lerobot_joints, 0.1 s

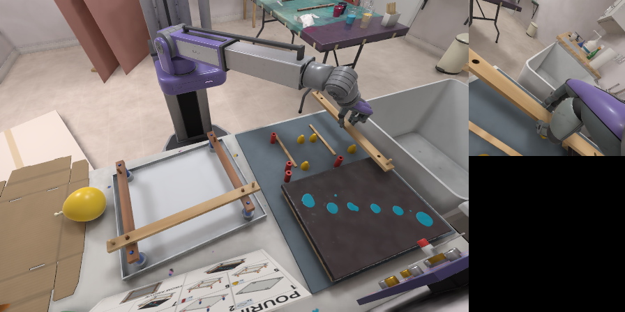R joints -29 96 290 34 -78 -64, 707 486 101, 0 3 -100, -1 100 3, 23, tips 15 27 121, 23 65 123, 6 65 123, -8 30 72, -16 29 65. Torso joints 513. Base. Camera 1147 -75 639, -62 19 -76, 32 95 -3
{"j1.pos": -28.6, "j2.pos": 96.5, "j3.pos": 289.8, "j4.pos": 34.5, "j5.pos": -77.9, "j6.pos": -63.6, "grip.pos": 24, "thumb_x.pos": 15.1, "thumb_y.pos": 26.9, "thumb_z.pos": 121.4, "index_x.pos": 23.2, "index_y.pos": 64.6, "index_z.pos": 122.8, "middle_x.pos": 6.3, "middle_y.pos": 64.7, "middle_z.pos": 122.6, "ring_x.pos": -7.9, "ring_y.pos": 29.7, "ring_z.pos": 72.3, "little_x.pos": -16.5, "little_y.pos": 28.7, "little_z.pos": 64.9, "t1.pos": 512.8, "forward.pos": 0.0, "left.pos": 0.0, "turn_left.pos": 0.0}

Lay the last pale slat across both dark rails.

{"j1.pos": -28.4, "j2.pos": 96.7, "j3.pos": 284.6, "j4.pos": 34.2, "j5.pos": -77.8, "j6.pos": -62.8, "grip.pos": 9, "thumb_x.pos": 17.1, "thumb_y.pos": 46.4, "thumb_z.pos": 114.7, "index_x.pos": 21.7, "index_y.pos": 53.0, "index_z.pos": 119.9, "middle_x.pos": 6.0, "middle_y.pos": 55.3, "middle_z.pos": 118.6, "ring_x.pos": -8.2, "ring_y.pos": 29.6, "ring_z.pos": 70.4, "little_x.pos": -15.3, "little_y.pos": 29.1, "little_z.pos": 66.6, "t1.pos": 512.8, "forward.pos": -0.1, "left.pos": -0.1, "turn_left.pos": 0.0}
